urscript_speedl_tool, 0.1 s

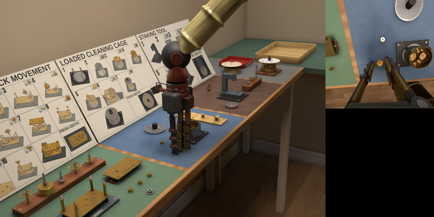R 24 541 1070, 0 100 0, 60 0 80, 34. Base. Camera 562, -2 37 93, 100 5 0

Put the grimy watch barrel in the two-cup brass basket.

speedl(in_tool([0.000, 0.000, 0.000, 0.00, 0.00, 0.00]), a=5)
rq_move(208)
set_base([0.000, 0.000, 0.00])
